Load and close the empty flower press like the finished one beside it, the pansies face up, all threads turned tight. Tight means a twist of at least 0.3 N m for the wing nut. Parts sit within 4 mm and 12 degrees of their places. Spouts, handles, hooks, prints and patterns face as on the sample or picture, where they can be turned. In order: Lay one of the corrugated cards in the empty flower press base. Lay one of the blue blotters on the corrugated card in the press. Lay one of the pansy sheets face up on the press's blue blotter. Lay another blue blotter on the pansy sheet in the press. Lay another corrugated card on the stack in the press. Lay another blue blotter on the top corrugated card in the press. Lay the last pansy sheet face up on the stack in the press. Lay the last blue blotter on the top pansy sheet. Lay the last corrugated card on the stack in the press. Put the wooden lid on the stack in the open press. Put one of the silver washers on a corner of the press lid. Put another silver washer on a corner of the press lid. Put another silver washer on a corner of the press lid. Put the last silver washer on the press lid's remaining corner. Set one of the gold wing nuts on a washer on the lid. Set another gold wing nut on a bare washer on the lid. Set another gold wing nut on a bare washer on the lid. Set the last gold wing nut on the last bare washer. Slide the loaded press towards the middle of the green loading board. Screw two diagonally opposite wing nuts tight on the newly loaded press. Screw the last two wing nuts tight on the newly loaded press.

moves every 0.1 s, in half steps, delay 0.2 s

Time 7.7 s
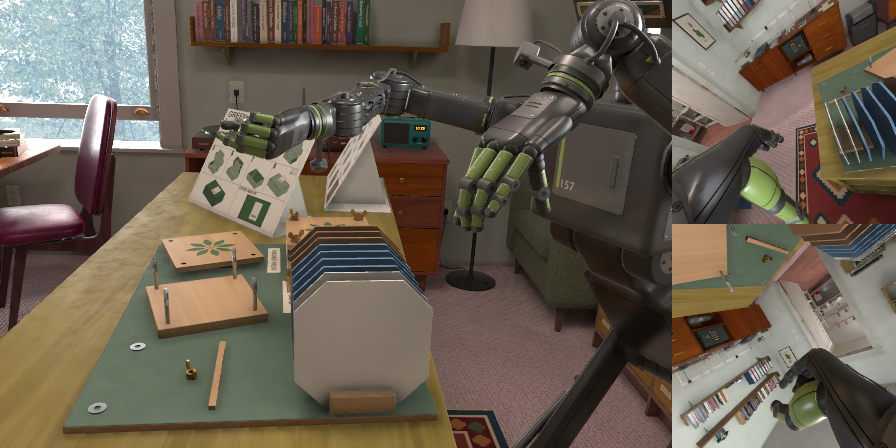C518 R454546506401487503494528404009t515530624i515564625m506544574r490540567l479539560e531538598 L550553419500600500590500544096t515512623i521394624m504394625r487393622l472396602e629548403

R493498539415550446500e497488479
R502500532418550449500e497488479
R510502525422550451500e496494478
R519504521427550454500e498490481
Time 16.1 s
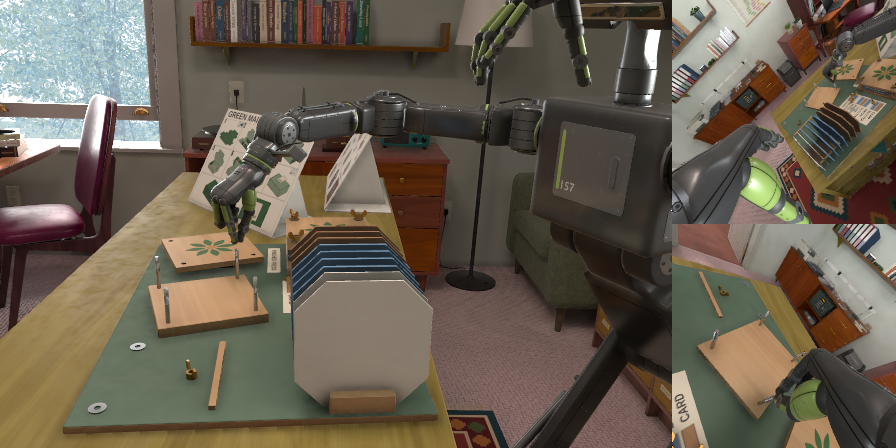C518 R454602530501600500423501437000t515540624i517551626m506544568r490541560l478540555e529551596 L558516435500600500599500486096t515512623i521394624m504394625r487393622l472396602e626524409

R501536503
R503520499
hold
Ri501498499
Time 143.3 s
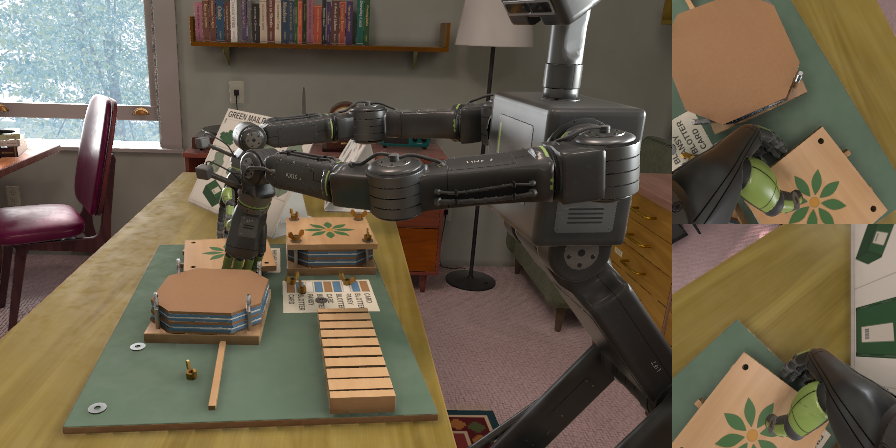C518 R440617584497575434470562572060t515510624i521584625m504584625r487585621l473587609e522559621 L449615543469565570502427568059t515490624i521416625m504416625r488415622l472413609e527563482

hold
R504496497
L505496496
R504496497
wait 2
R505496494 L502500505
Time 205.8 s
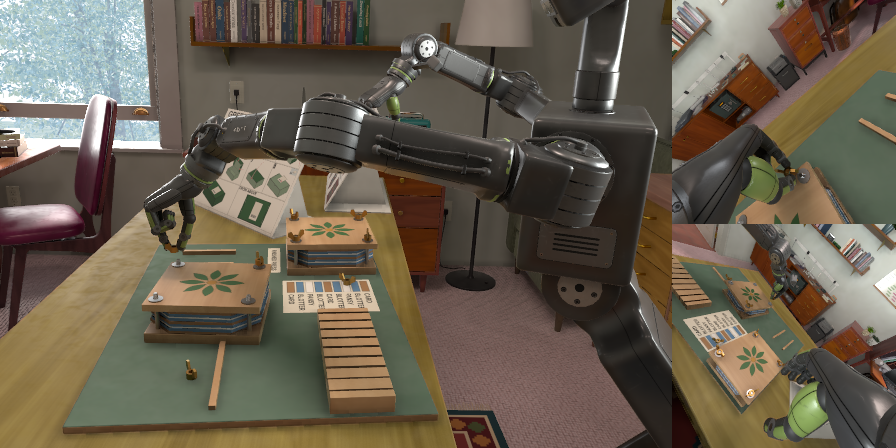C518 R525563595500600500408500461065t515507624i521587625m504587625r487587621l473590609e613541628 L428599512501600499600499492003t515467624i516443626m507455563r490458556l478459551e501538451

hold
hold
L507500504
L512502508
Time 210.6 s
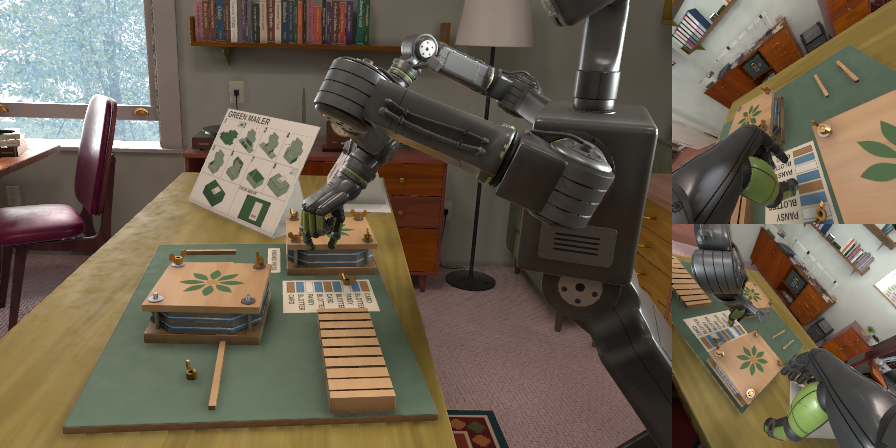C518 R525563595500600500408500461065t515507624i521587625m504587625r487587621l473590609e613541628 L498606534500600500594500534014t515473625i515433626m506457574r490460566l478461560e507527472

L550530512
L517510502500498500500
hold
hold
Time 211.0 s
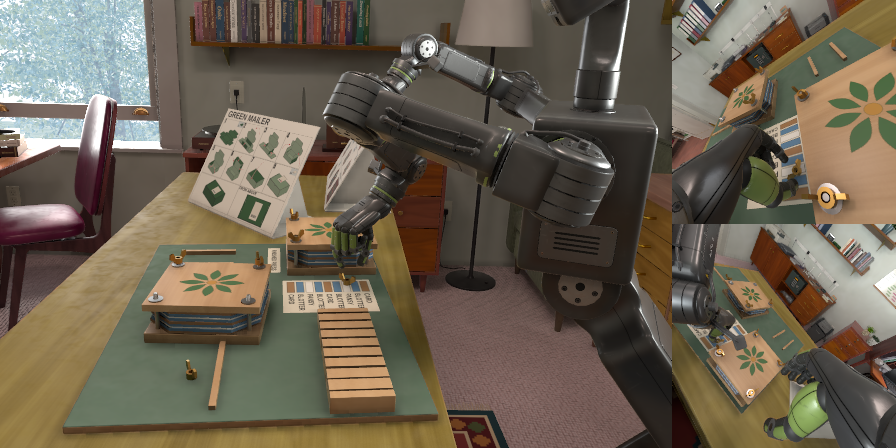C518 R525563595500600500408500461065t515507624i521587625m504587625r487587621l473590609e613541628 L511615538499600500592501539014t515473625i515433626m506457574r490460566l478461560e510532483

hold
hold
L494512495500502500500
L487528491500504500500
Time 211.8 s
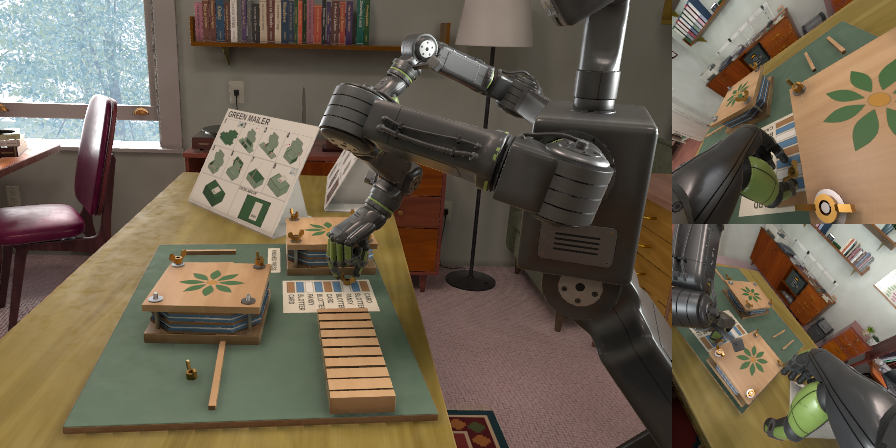C518 R525563595500600500408500461065t515507624i521587625m504587625r487587621l473590609e613541628 L509622536500600500593500537012t515472625i515434626m506457574r490460566l478461560e508539482

Lt500495500i501507500
Lt500495500i501506500
Lt500499499i501504499
Lt500495498i501508497m500500499l500499499
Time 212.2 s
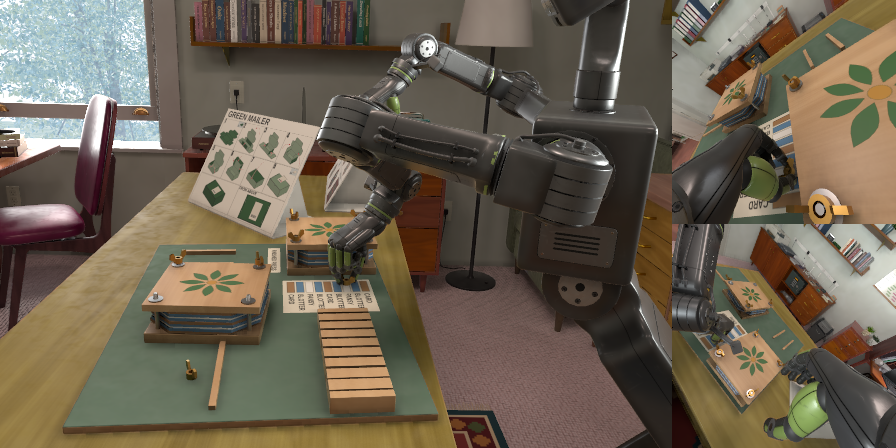C518 R525563595500600500408500461065t515507624i521587625m504587625r487587621l473590609e613541628 L508624536499600500593501537004t515467625i516439627m506457574r490460566l478461560e508540482

Lt501490497i502511496m500500497r500500497l501500497
L503494499t501487496i502513495l501500497
L503484499i502512496m500500497r500500497l501499497
L501472498m500500497r500500497l501499497
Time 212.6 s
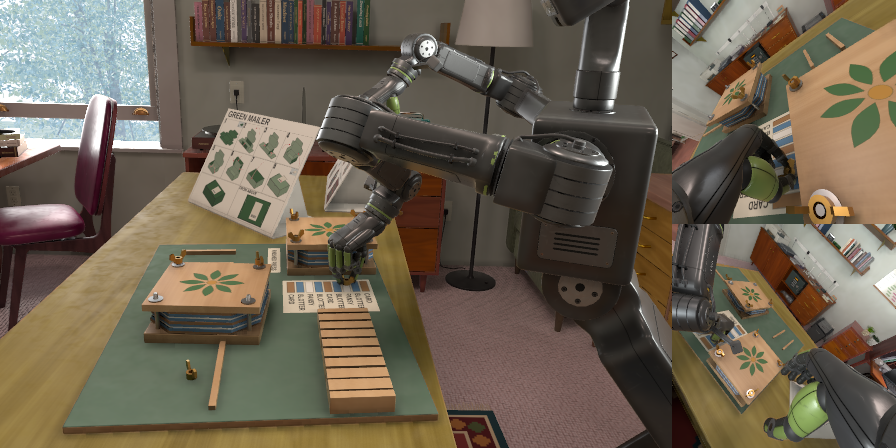C518 R525563595500600500408500461065t515507624i521587625m504587625r487587621l473590609e613541628 L509624536500600500593500537002t515466624i516441626m506456572r490460564l479461557e508540482

L496466491m500500497
L477468461m500500497r500500497l500500498
L455470430
L444470416t502488497m500500497r500499497l500500498e477468408
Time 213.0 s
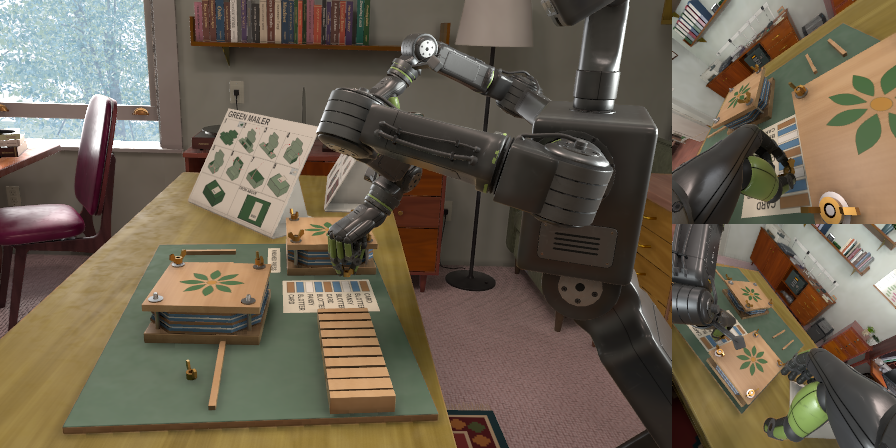C518 R525563595500600500408500461065t515507624i521587625m504587625r487587621l473590609e613541628 L508618535500600500593500537002t515466624i516441626m506456569r490460561l479460555e508538481

L443470413e484468404
L446468416m500500497r500499498l500499498e490472405
L446466416e497474404
L446466416t503488496m500499498r500499498e503476401
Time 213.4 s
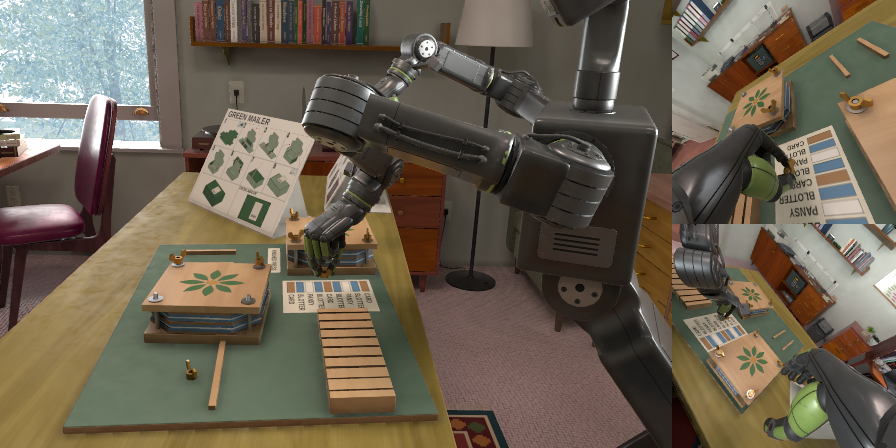C518 R525563595500600500408500461065t515507624i521587625m504587625r487587621l473590609e613541628 L496612517500600500593500537002t515466625i516441626m506456566r490459558l479460553e503532462

L444466416e509484403
L445464418500500500500e514488406
L446464416e519492409
L446464416e525494412
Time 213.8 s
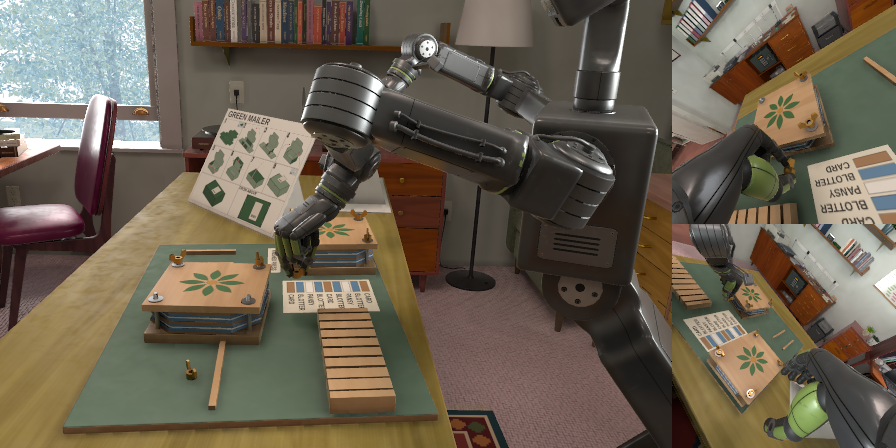C518 R525563595500600500408500461065t515507624i521587625m504587625r487587621l473590609e613541628 L482604498500600500593500537003t516466624i516441626m506455564r490458556l478459551e505526435

L446466416e527500415
L448478422
L451492428e518532433
L471506456e507534459
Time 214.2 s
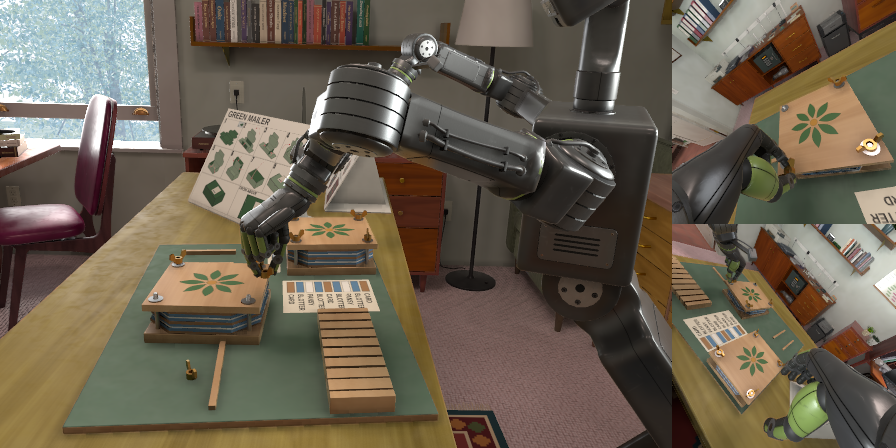C518 R525563595500600500408500461065t515507624i521587625m504587625r487587621l473590609e613541628 L472598482500600500593500537003t516466624i516441626m506455564r490458556l478459551e509526421

L492512485e500518487
Le497506501
L504500502
hold
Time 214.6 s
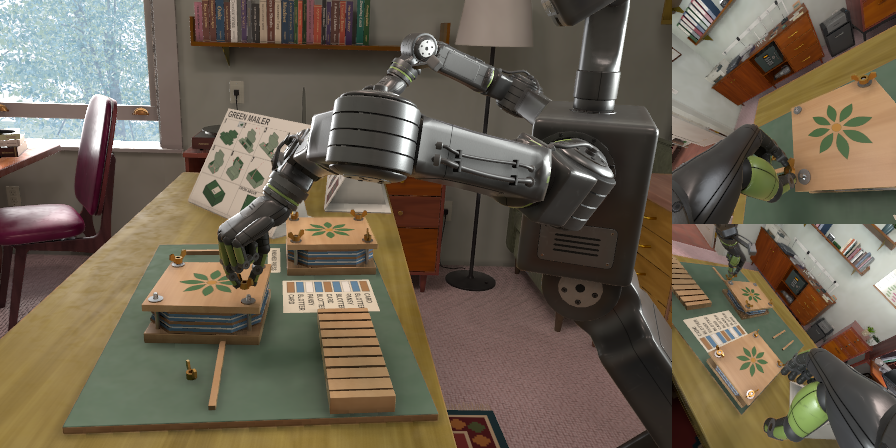C518 R525563594500600500408500461065t515507624i521587625m504587625r487587621l473590609e613541628 L466599474500600500593500537003t516466624i516441626m506455564r490458556l478459551e512531412

hold
L505504507
L509510513
L506512510
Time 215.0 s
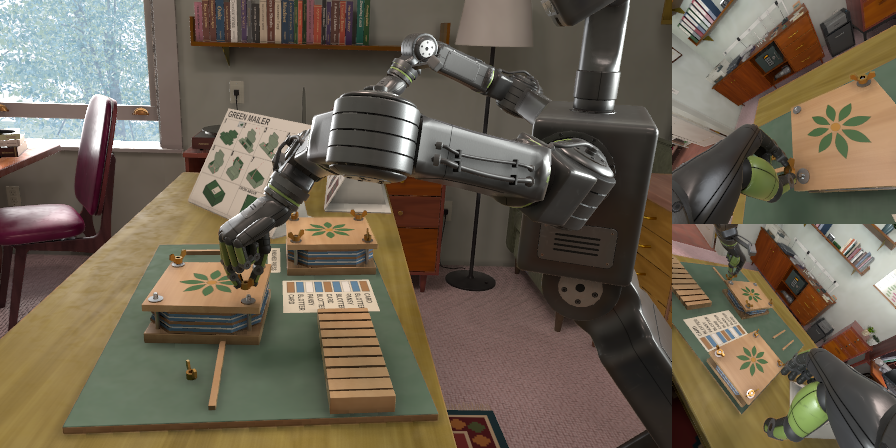C518 R525563595500600500408500461065t515507624i521587625m504587625r487587621l473590609e613541628 L467600475500600500593500537003t516466624i516441626m506455564r490458556l478459551e511531412

L503512504
L501508498
L501506498
L503506499
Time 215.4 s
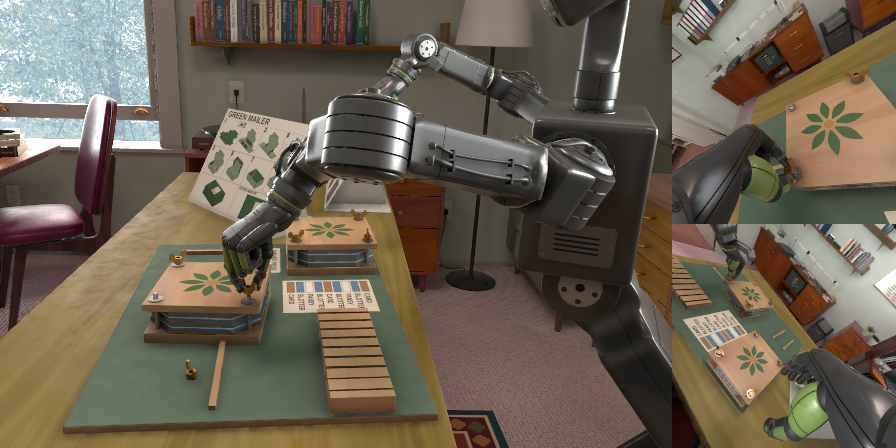C518 R525563595500600500408500461065t515507624i521587625m504587625r487587621l473590609e613541628 L467603476500600499593500537003t516466624i516441626m506455564r490458556l478459551e510532414

L503506499
hold
hold
hold
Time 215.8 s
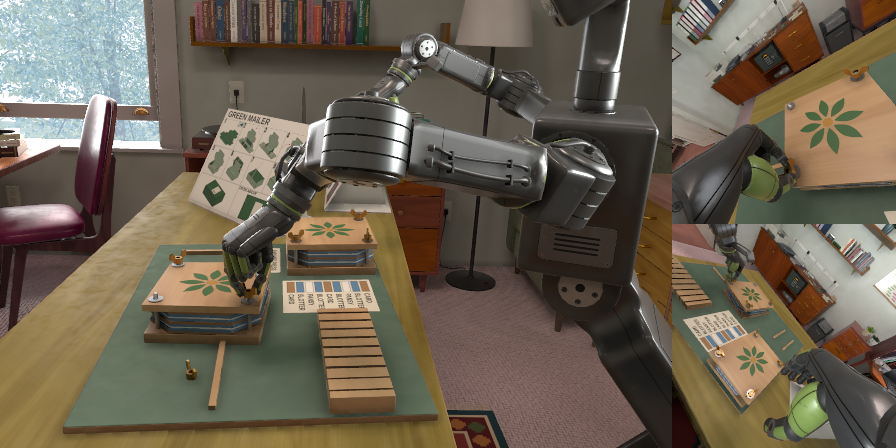C518 R525563595500600500408500461065t515507624i521587625m504587625r487587621l473590609e613541628 L467604476500600500593500537003t516466624i516441626m506455564r490458556l478459551e510533414

L501502498
L501506498t501491497i501509497m500500499r500499500l500499500
Lt500497499i500503499m500500499
Lt500501500i500499500m500500501r500501500l500501500
Lt500503500i500497500m500500501r500501500l500501500
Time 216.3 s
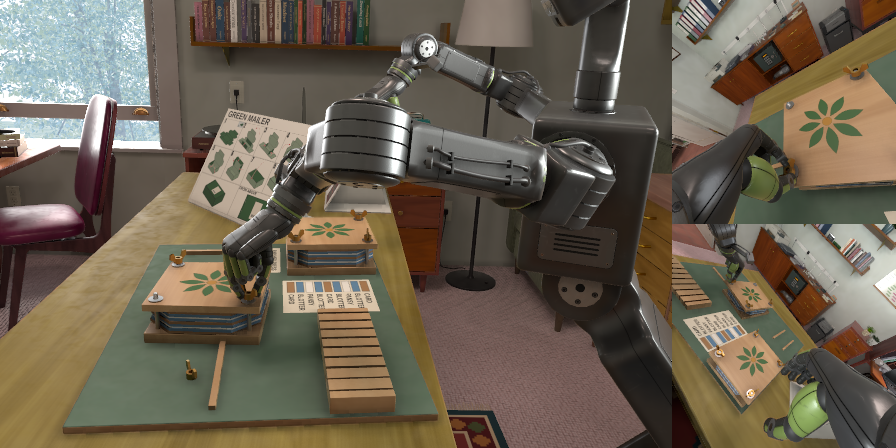C518 R525563595500600500408500461065t515507624i521587625m504587625r487587621l473590609e613541628 L467605476500600500593500537004t516467624i516441626m506455563r490457556l478458551e510534414

Lt500505500i500495500
Lt500507500i499492500m500500503r500500503l500500503
Lt499504500i499494500m500501507r500501504l501501503
L503498499i499497500m500500505r500501507l501501506
Lm500500502
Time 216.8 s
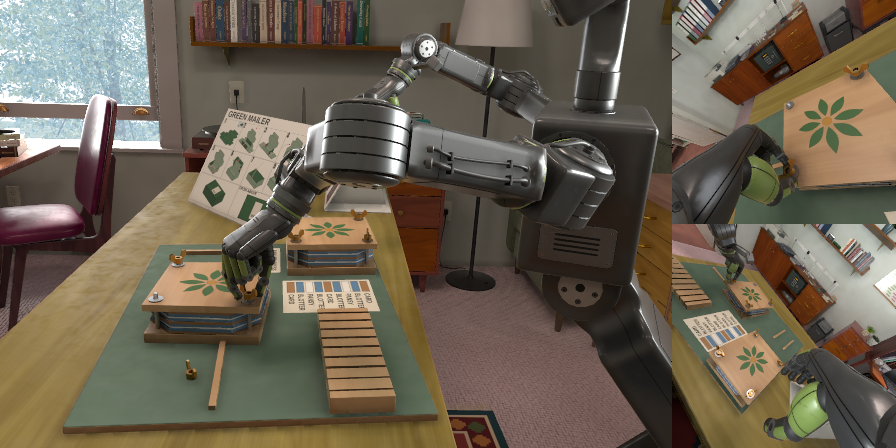C518 R525563595500600500408500461065t515507624i521587625m504587625r487587621l473590609e613541628 L467605476500600500593500537011t516471625i516436626m506455564r490459557l478459552e510534414

Li500501500m500500502r500500504l500501504
L501496498l500500502
L501486498r500500502e503490499
L503476499m500500502e505484498
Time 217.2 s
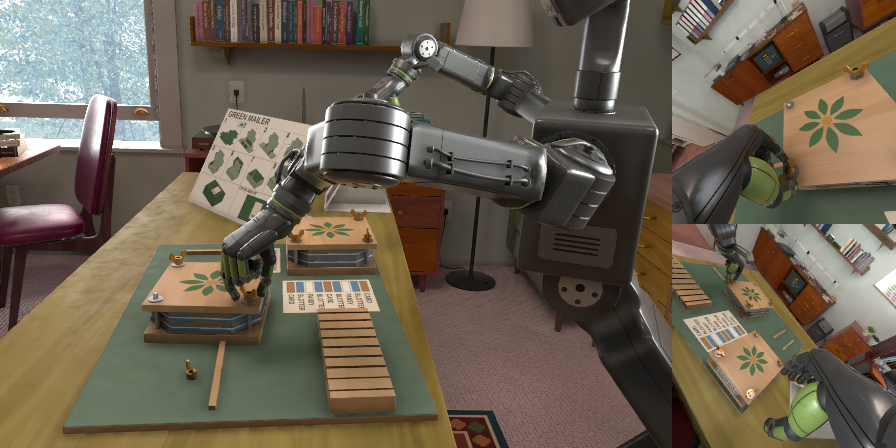C518 R525563595500600500408500461065t515507624i521587625m504587625r487587621l473590609e613541628 L467605476500600500593500537014t515473625i515432626m507456569r490460564l479461558e510534414

L503468499m500500502e505484498
L499466493500498500500m500500502
L481478466500490500500m500500502l500500501
L464492434500480500500
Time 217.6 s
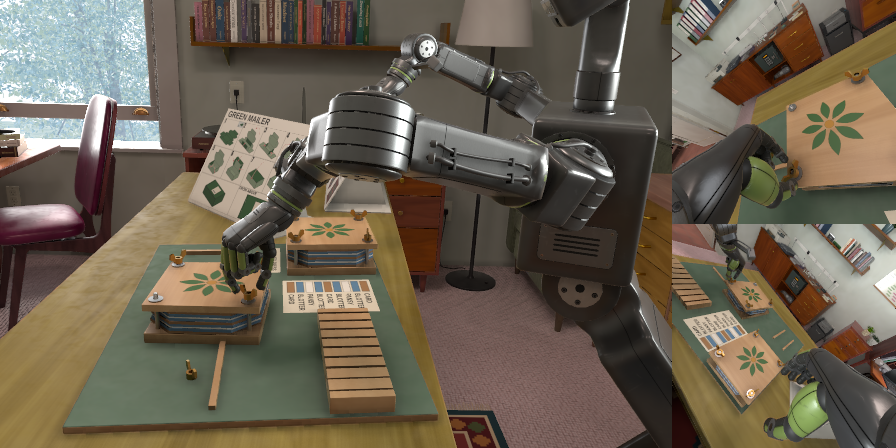C518 R525563595500600500408500461065t515507624i521587625m504587625r487587621l473590609e613541628 L467600476500600500593500537014t515473625i515433626m507456572r490460566l478461559e511530413

L455500417501464498500
L457504417500456500500e506506488
L466520435500464500500
L476536454499474502500
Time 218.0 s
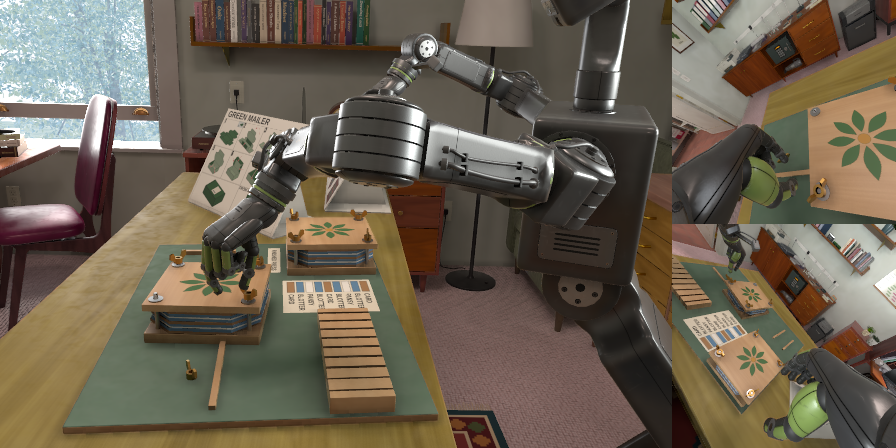C518 R525563595500600500408500461065t515507624i521587625m504587625r487587621l473590609e613541628 L459599462501600500584499554014t515473625i515433626m507456574r490460566l478461560e513533408

L483548467499482502500e493536496
L485550472499488502500
L488552471500490500500
L489546474500490500500
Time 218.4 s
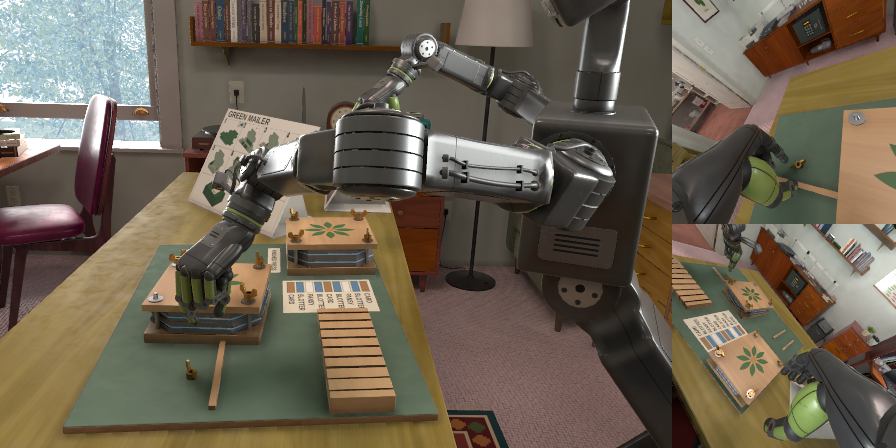C518 R525563595500600500408500461065t515507624i521587625m504587625r487587621l473590609e613541628 L454606454500600500573500568014t515473625i515433626m507456574r490460566l478461560e513537407

L494528486
hold
hold
hold
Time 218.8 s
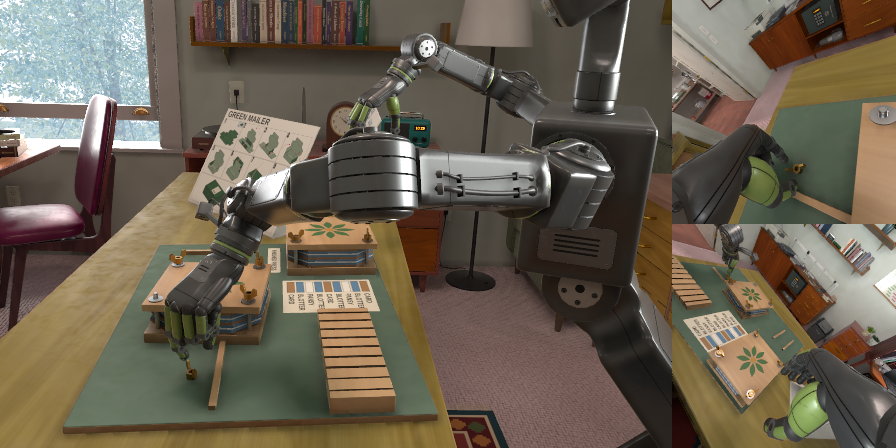C518 R525563594500600500408500461065t515507624i521587625m504587625r487587621l473590609e613541628 L451615449501600500569500572014t515473625i515433626m507456574r490460566l478461560e512542407

L503498499
L501500498500498500500
L495512493500496500500
L490526488500496500500
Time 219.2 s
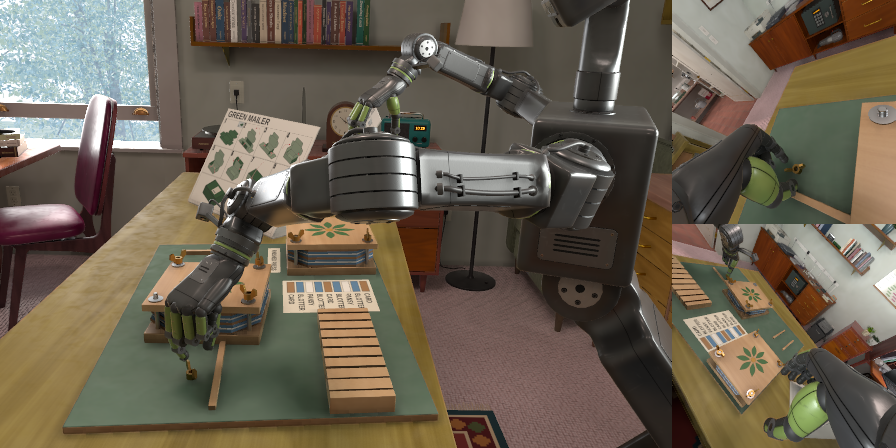C518 R525563595500600500408500461065t515507624i521587625m504587625r487587621l473590609e613541628 L451616449500600500569500572014t515473625i515433626m507456574r490460566l478461560e512542407

L493532492
L497532496t500494500i500506500
L501520498
L503510499i500507500
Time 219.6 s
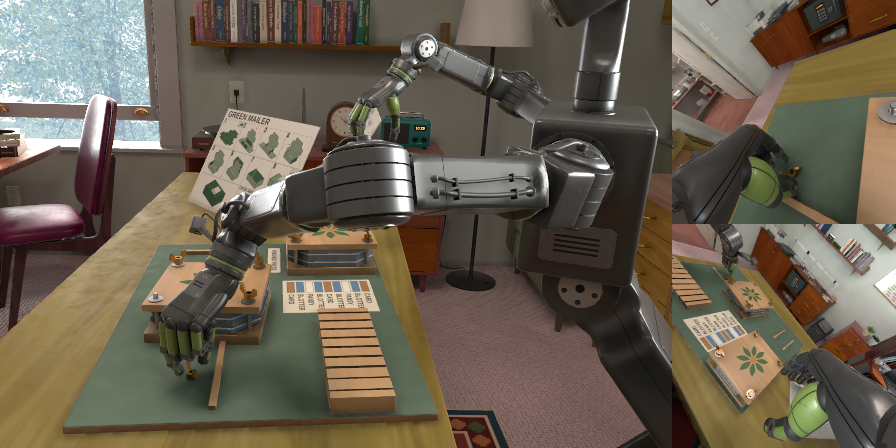C518 R525563595500600500408500461065t515507624i521587625m504587625r487587621l473590609e613541628 L450622447501600500567500574012t515472625i515434626m507456574r490460566l478461560e510545409

L503502499t500495500i501507500
Lt500495500i501507500
Lt500499500i501509499
Lt500496498i501508497l501500499
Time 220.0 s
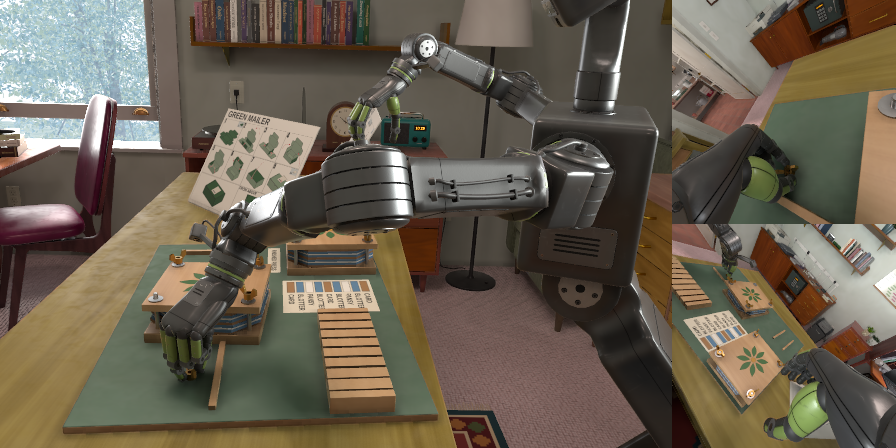C518 R525563595500600500408500461065t515507624i521587625m504587625r487587621l473590609e613541628 L450623447500600500567500574004t515467625i515439627m507456574r490460566l478461560e510545409

Lt501491497i502511496m500500498r500500498l501500498
L504494500t501486496i502513495m500500497r500500497l501500497
L504486502m500500497
L502474501i502513495m500500497r500500497l500500497
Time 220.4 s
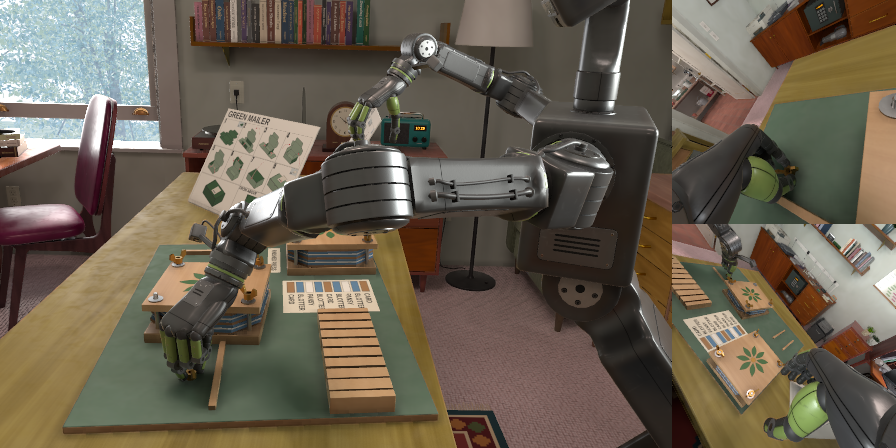C518 R525563595500600500408500461065t515507624i521587625m504587625r487587621l473590609e613541628 L449623447500600500567500574003t515467624i516441626m507456573r491460565l479461559e510545409

L500464504t502488496m500500497r499500497
L482456527500498500500m500500497l500500498e489476526
L463452551500494500500i502513496m500500497r500500497l501499498
L453448566500492500500
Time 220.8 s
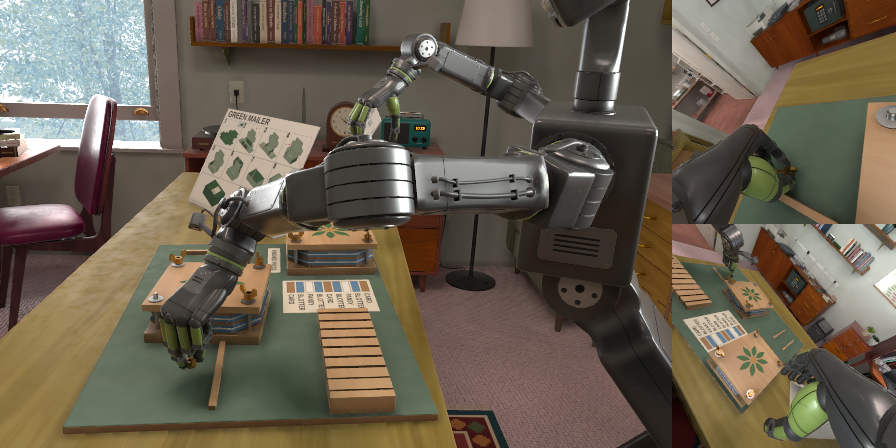C518 R525563594500600500408500461065t515507624i521587625m504587625r487587621l473590609e613541628 L448617449500600500567500574003t515466624i516442626m507456569r490460561l479460555e510542410

L455450567500490500500m500500497r500499497l500499498
L457448563500488500500
L458450560500490500500m500500497l500500498
L460452556500492500500
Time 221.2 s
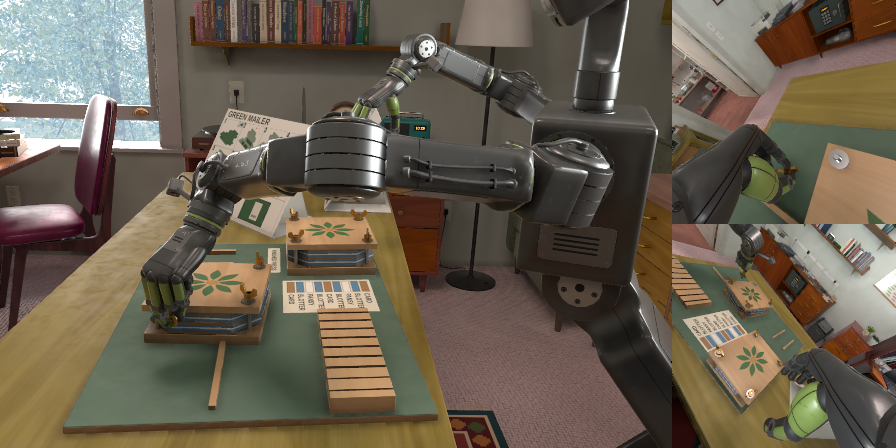C518 R525563595500600500408500461065t515507624i521587625m504587625r487587621l473590609e613541628 L439607462501600500562500578002t515466624i516442626m507456566r490459558l479459553e505540422

L464458549m500499498r500499499l500499499
L478482529
L494502508e498498521
L501508498r499499499e501496507
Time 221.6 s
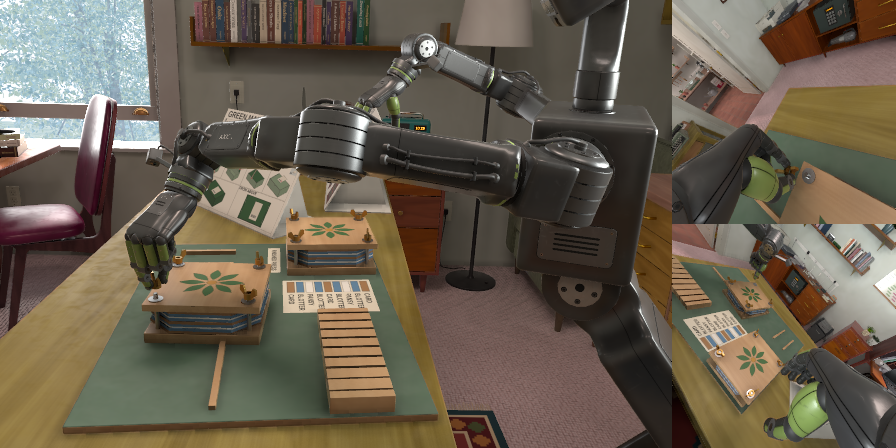C518 R525563595500600500408500461065t515507624i521587625m504587625r487587621l473590609e613541628 L431598473501600500558499581003t515466624i516442626m507455563r490459557l478459551e501538439

L502500496e499504502
Le499504502
hold
hold
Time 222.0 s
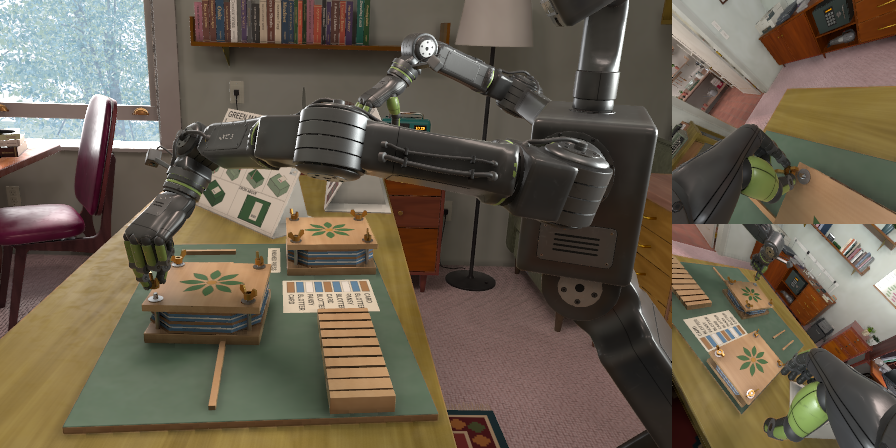C518 R525563595500600500408500461065t515507624i521587625m504587625r487587621l473590609e613541628 L430600474501600500558500581003t515466624i516442626m507455563r490458556l478458551e501538442

L501504512496498503500
L499508520495498504500
L500510513495500504500
L501510503
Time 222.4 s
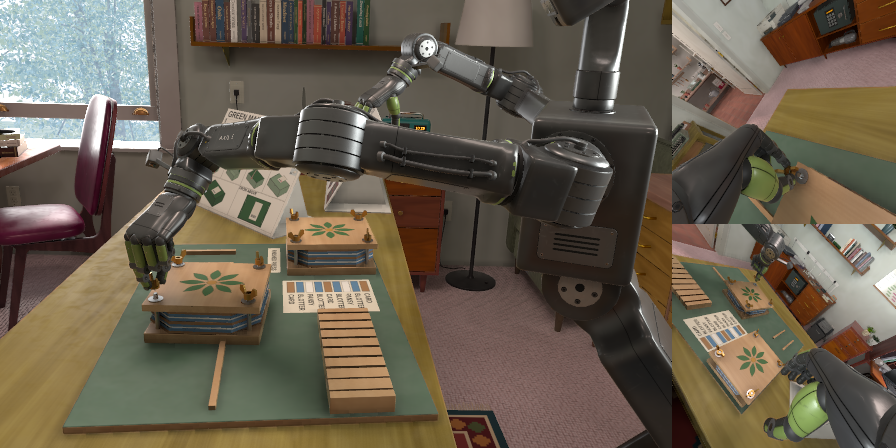C518 R525563595500600500408500461065t515507624i521587625m504587625r487587621l473590609e613541628 L430601476499600498558502582003t515466624i516442626m507455563r489458556l478458551e500539445

L502508496
L502506496
L502506496
L503506499
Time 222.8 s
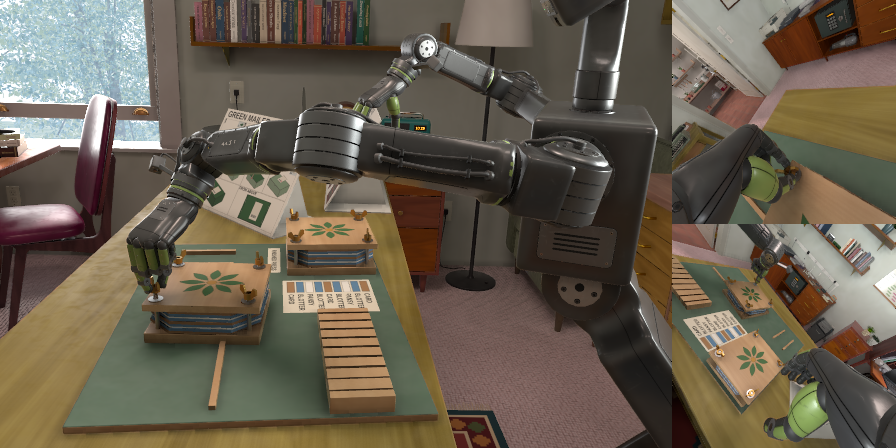C518 R525563595500600500408500461065t515507624i521587625m504587625r487587621l473590609e613541628 L430603476498600497558503582003t515466624i516442626m507455563r489458556l478458551e500540445

hold
hold
hold
L501502498
L501506498t502491498i501510497
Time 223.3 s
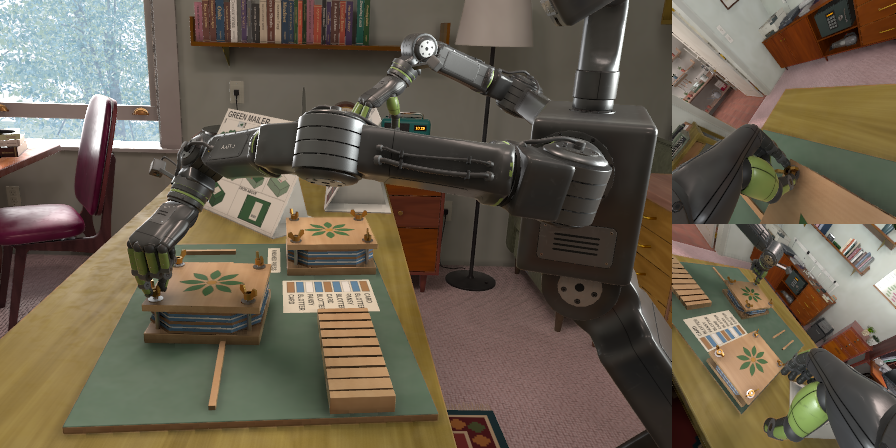C518 R525563595500600500408500461065t515507624i521587625m504587625r487587621l473590609e613541628 L430604476498600497558503581003t515466624i516442626m507455563r489458556l478458551e500541445

Lt501497499i501503499
Lt500501500i500499500
Lt500503500i500497500
Lt500505500i499495500
Lt500508500i499490499m500502503r500500503l501502502
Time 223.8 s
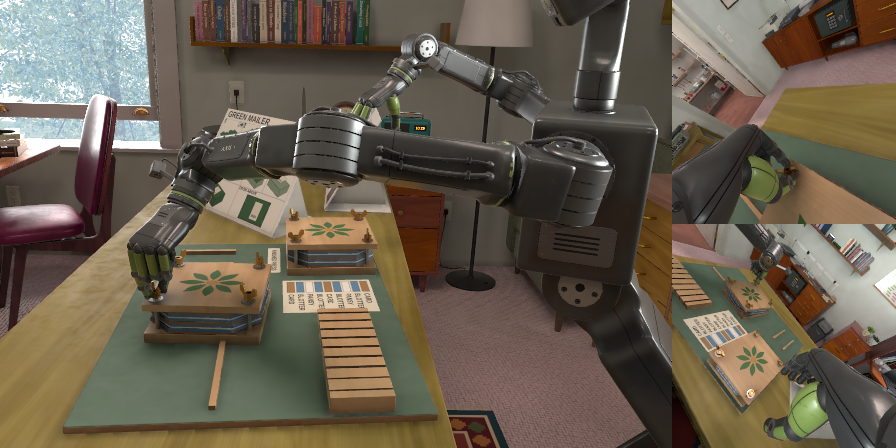C518 R525563595500600500408500461065t515507624i521587625m504587625r487587621l473590609e613541628 L430605476498600497558503581005t515467624i516441626m507455563r489458556l478458551e500541446

Lt500504500i499493499m500501503r500501504l501502503
Li500497499m500501507r500502507l501502506
L502496496m500500504r500500504
L502486496i500501500r500500504
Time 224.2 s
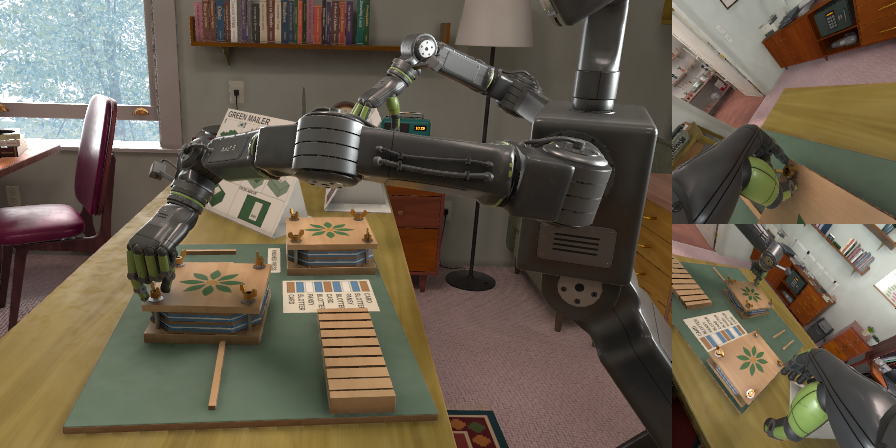C518 R525563595500600500408500461065t515507624i521587625m504587625r487587621l473590609e613541628 L430605477498600497558503581015t515474624i515432625m507456565r490458558l479460553e500541446

L503476499m499500502l500500502
L503468499r500500502l500500502
L503464499t500506500i500494500m500500502
L501452498t500517500i500483500m500500502r500501501
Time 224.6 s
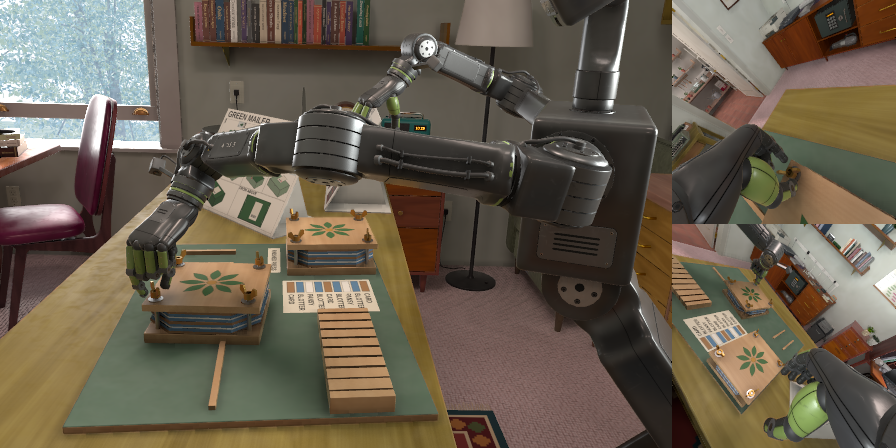C518 R525563595500600500408500461065t515507624i521587625m504587625r487587621l473590609e613541628 L430602477498600497558503581014t515474624i515432625m506456570r490459564l479461558e500540445

L501448498m500500502
L502466496i500490500m500500503r500501501
hold
L501498498
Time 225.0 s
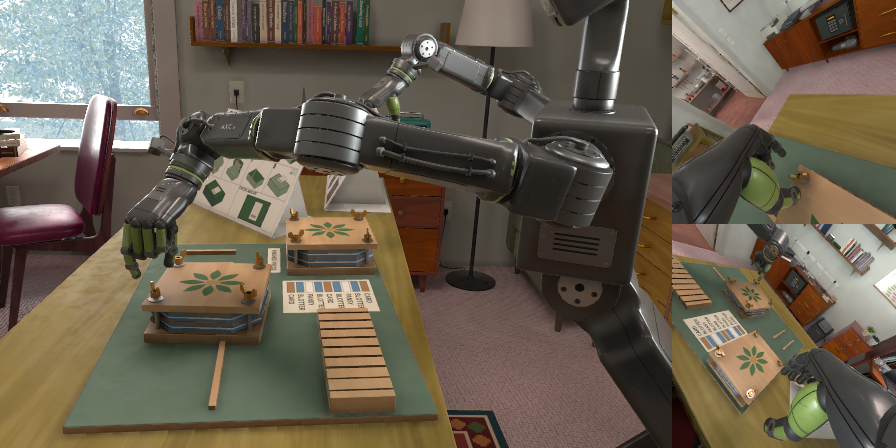C518 R525563595500600500408500461065t515507624i521587625m504587625r487587621l473590609e613541628 L430593477498600497558503582037t515488625i515417625m506457572r490460565l478461559e501536445

hold
L503498499
Lt500502500i501497500m500500504r500500501
Lt500509501i502490501m499499520r500502512l501502505
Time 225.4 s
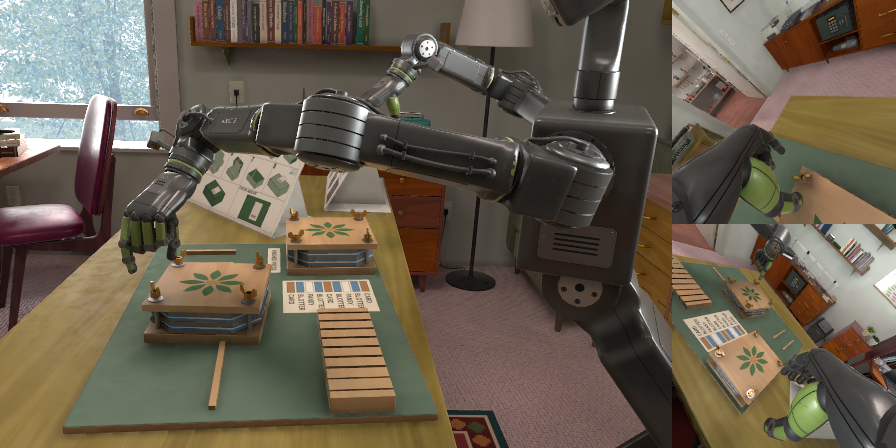C518 R525563595500600500408500461065t515507624i521587625m504587625r487587621l473590609e613541628 L429592476498600497558503582040t515491624i515416625m506457574r490460566l478461559e501536445

Lt500516500i504484500m498478542r498488541l501499526
Lt501518498i505486499m498445544r496457553l497476546
Li504489498m499446528r497433539l492440538
Lm500464508r499451515l492438516
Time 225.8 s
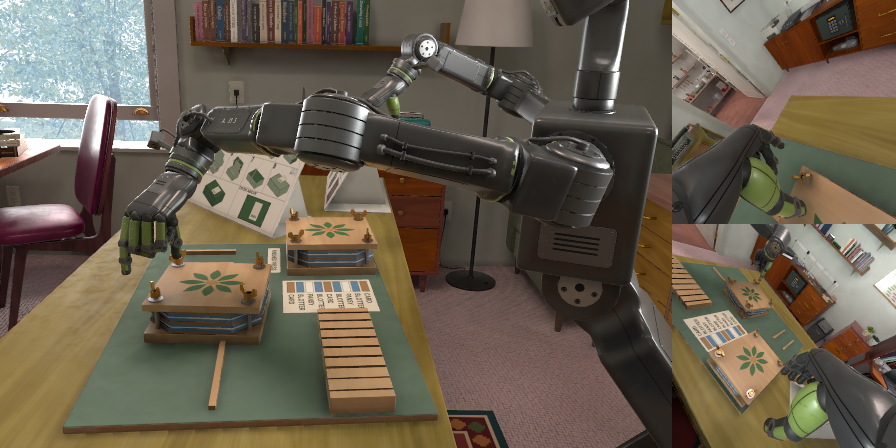C518 R525563595500600500408500461065t515507624i521587625m504587625r487587621l473590609e613541628 L430592476498600497558503582073t515506625i519400626m504435617r488449607l479460588e501536445

Lm500482500r501473500l497463497
Lt500501500r501490498l500485494
Ll501495497
Ll500497499
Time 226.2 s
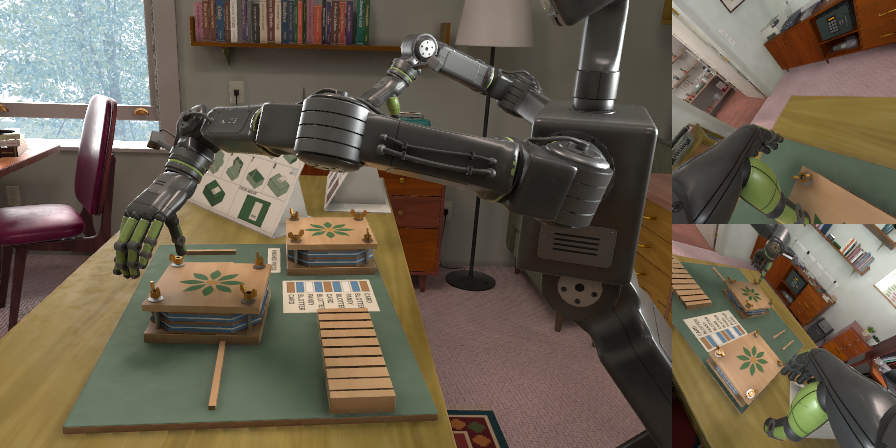C518 R525563595500600500408500461065t515507624i521587625m504587625r487587621l473590609e613541628 L430592476498600497558503582096t515511623i521394624m504396626r487397622l472401605e501536445

Ll500499500 B500500501
B500499509
B500499523
B500498539
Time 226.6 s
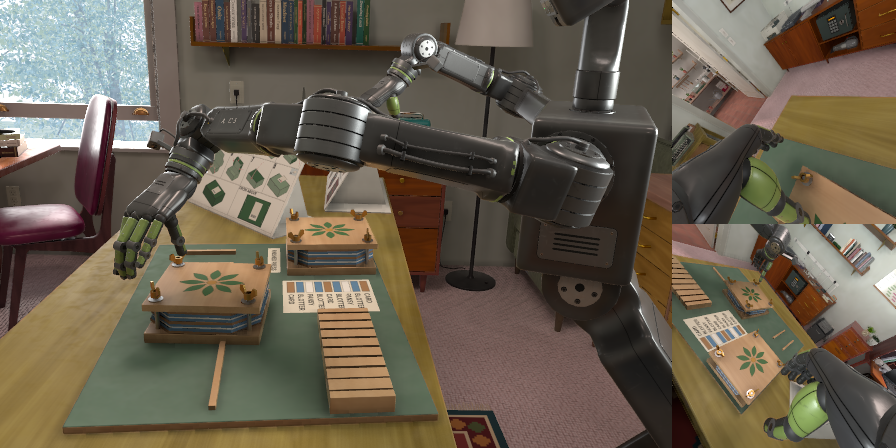C518 R525563595500600500408500460065t515507624i521587625m504587625r487587621l473590609e613541628 L430592476498600497558503582096t515512623i521394624m504394625r487393621l472397603e501536445

B500497553
B500496563
B500496568
B501496568
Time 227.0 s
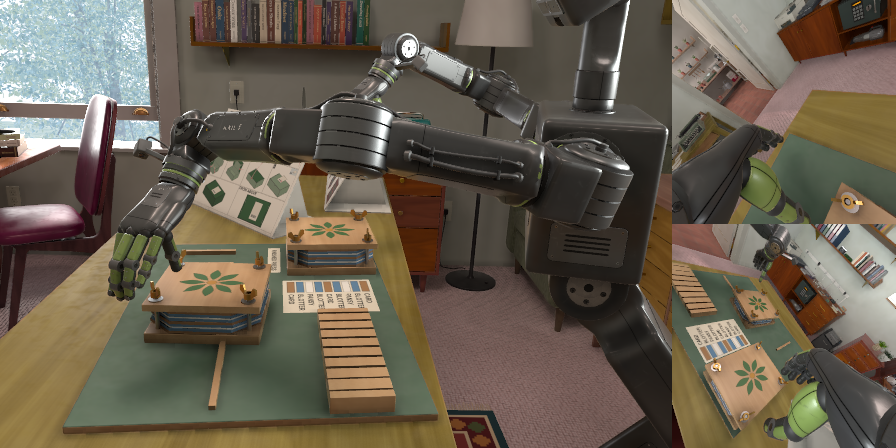C518 R513563584500600500414500449065t515507624i521587625m504587625r487587621l473590609e599541628 L434592454499600497547504588096t515512623i521394624m504394625r487393621l472397603e507536434

B501497564
B500497556
B500498545
B500498530
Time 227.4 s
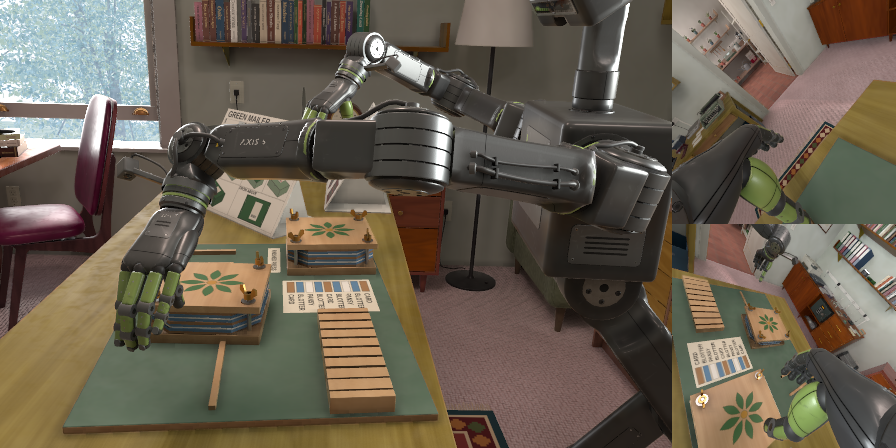C518 R497563565500600500426500433065t515507624i521587625m504587625r487587621l473590609e573541625 L446592422499600497528503596096t515512623i521394624m504394625r487393621l472397603e522536417

B500499513
hold
hold
hold
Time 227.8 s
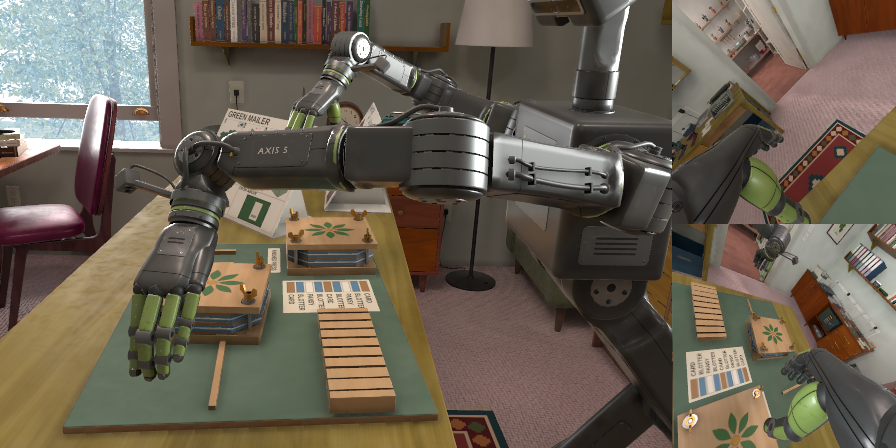C518 R493563557500600500431500427065t515507624i521587625m504587625r487587621l473590609e561541622 L452592410499600497521503598096t515512623i521394624m504393625r487393621l472397603e530536409

hold
R472518470493530492500t500502500i500497500m500497500r500498500l500497500 L501500538508498502500t500492501i500504501m500505500r500506500l500504502
R444540447486558484500t500508500i500496500m500498500 L500502579517496502500t500484501i500512501m500512500r500513500l500510505
R434548440485570481500t500502500i500498500m500498500 L499502598521494502500t500485501i500514501m500512500r500513500l500511505
